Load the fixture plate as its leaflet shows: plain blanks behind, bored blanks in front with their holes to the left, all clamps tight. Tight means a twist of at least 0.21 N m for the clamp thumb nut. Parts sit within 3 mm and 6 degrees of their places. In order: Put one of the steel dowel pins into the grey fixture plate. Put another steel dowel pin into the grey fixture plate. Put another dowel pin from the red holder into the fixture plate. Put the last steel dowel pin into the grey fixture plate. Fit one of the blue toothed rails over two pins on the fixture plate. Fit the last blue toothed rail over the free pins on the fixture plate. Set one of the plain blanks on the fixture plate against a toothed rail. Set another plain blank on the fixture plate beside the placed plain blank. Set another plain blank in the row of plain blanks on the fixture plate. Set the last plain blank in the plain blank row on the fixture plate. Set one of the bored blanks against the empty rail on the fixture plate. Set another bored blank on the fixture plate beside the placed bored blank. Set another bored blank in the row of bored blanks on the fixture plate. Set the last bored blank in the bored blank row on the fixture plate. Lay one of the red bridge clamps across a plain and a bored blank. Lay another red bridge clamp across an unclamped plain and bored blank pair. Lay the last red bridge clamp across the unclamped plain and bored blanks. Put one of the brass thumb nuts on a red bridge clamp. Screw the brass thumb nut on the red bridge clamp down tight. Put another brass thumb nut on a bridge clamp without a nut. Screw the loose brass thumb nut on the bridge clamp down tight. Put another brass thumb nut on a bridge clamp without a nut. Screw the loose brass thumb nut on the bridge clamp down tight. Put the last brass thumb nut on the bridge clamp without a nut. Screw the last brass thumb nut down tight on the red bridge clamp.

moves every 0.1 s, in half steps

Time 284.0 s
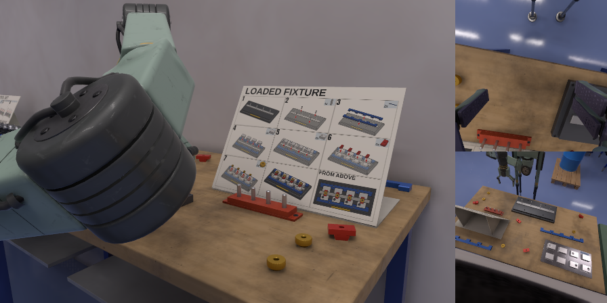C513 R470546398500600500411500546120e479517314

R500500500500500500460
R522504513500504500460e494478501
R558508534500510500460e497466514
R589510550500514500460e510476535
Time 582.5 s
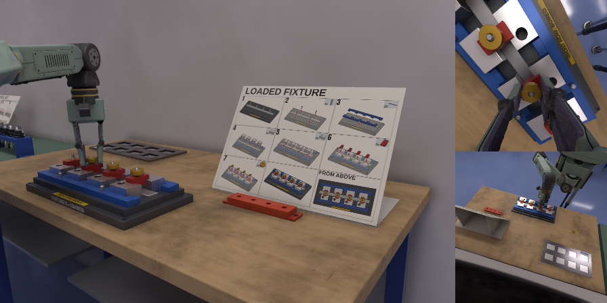C513 R413554474500600500402500478028e387504389

hold
hold
hold
R500498502500454500514
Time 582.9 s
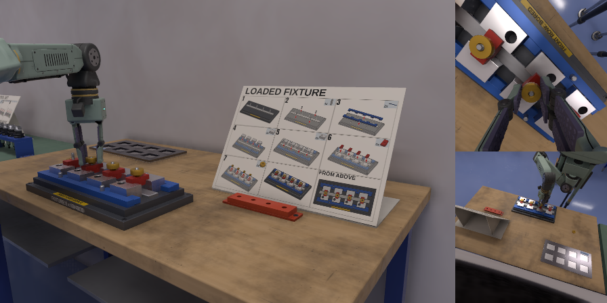C513 R413554474500600500401500489028e386503389

R500498502500408500510e529552499
R498498500500390502500
R498500500500388502500e518532502
R500500500500388500500e506510501
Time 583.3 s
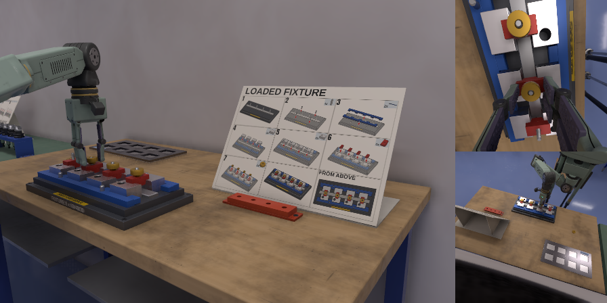C513 R413553475500600500433500425038e391512389

R500500500500390500500e502502500
R500500500500390500500e500500500
R500500500500388500500e502506500
R500500500500390500500e500500500
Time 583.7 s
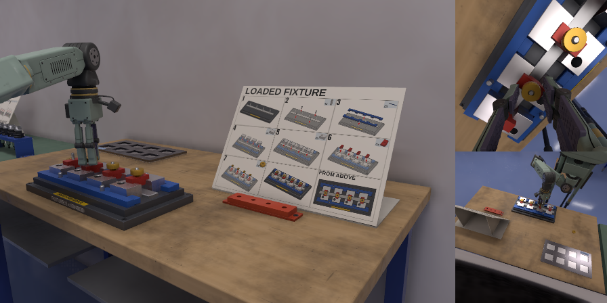C513 R413553475500600500508500400038e392513389

R500500500500390500500e494490499
R500500500500388500500e498496500
R500500500500386500500e498498500
R500500500500388500500e502504500
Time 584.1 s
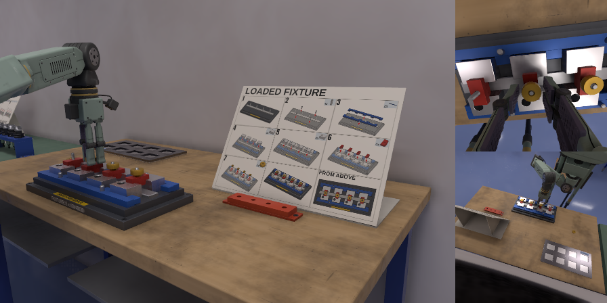C513 R413553475500600500571500430038e391512389

R500500500500388500500e500502500
R500500500500388500500e500498502
R500500500500390500500e502504500
R500500500500392500500e500500500
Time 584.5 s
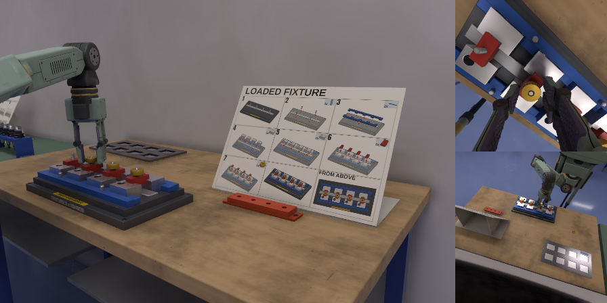C513 R413553475500600500599500514038e392513389

R500500500500388500500e502502500
R500500500500388500500e501500502
R500500500500390500500e500500500
R500500500500388500500e498496500
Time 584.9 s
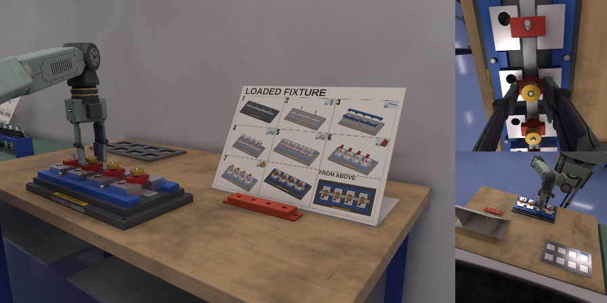C513 R413554475500600500566500575038e392513389

R500500500500388500500e498496500
R500500500498390500500e498494500
R500500500500388500500e502504500
R500500500500388500500e500500500
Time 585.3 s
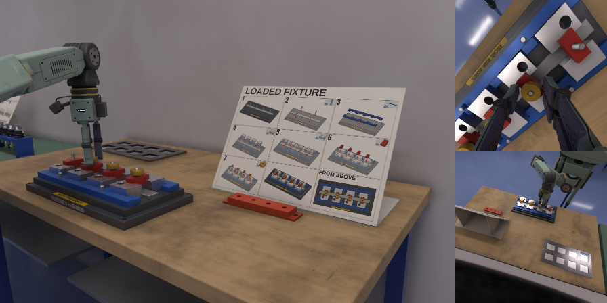C513 R413553475500600500479500598038e392513389

R500500500500390500462e506512501
R500500500500388500500e514524503
R500500500500396500500e508514502
R500500500500436500500
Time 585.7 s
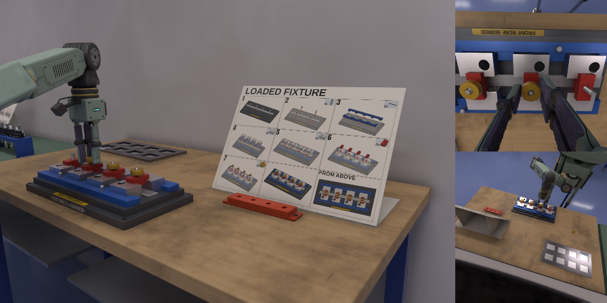C513 R413553474500600500416500554028e393515389

hold
hold
R500500500500500500500
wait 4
R500500502
R499500504
hold
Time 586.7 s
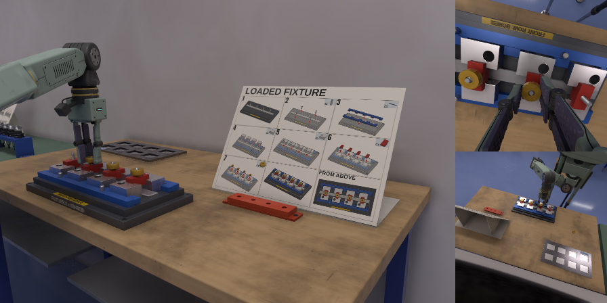C513 R413553475500600500410500544028e394516390

hold
R499500504500546500500e484466498
R499500504500592500500
R499500504500612498500
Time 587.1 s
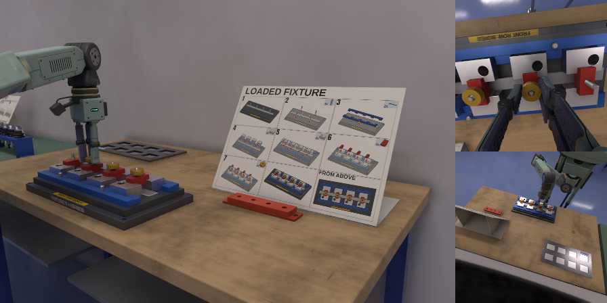C513 R413553474500600500437500577028e391510389

R499500504500610500500
R499500504500610500500e485472501
R499500504500612500500e502500500
R499500504500612498500e500500500
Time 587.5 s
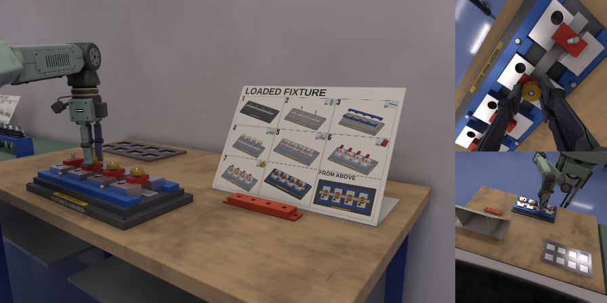C513 R413554474500600500513500599028e387505389

R499500504500610498500e500498502
R499500504500612500500e504506501
R499500504502614500500e500500500
R499500504502612500500e500498502
